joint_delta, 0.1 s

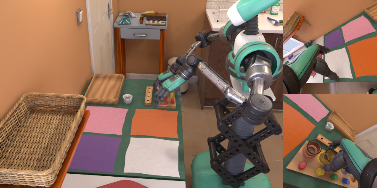R joints 59 47 -79 119 26 -75 75, 460 -102 847, 0 1 -100, 100 1 0, 64, tips 14 7 124, 24 86 125, 6 86 125, -10 41 63, -21 39 57. L joints 27 77 -11 135 55 -89 61, 426 305 1035, 0 0 -100, -95 -30 0, 96, tips 15 12 123, 21 -106 124, 4 -106 125, -13 -107 122, -28 -104 102. Torso joints 276. Base. Camera 437 1499 1782, 8 -85 -52, -99 -10 1

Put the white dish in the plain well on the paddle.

R500500500500500500500501t500500500i500500500m501500500r500500502l501500501 B500500500
